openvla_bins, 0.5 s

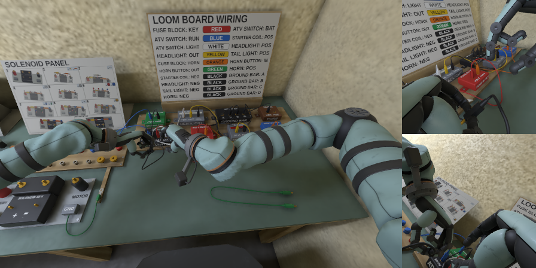R -104 26 467, -53 33 78, -45 -89 7, 13, tips 13 22 104, 13 57 105, 5 36 62. L -162 61 523, 56 71 43, -43 69 -58, 0, tips 14 -29 90, 16 -47 91, 6 -38 52. Base. Head -5 43. Camera 545, 1 -67 -75

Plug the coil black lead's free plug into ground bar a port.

103 138 132 136 117 138 40 128 128 128 128 128 128 128 128 128 125 127 129 115 131 104 0 128 128 128 128 128 128 128 128 128 128 128 128 128 128
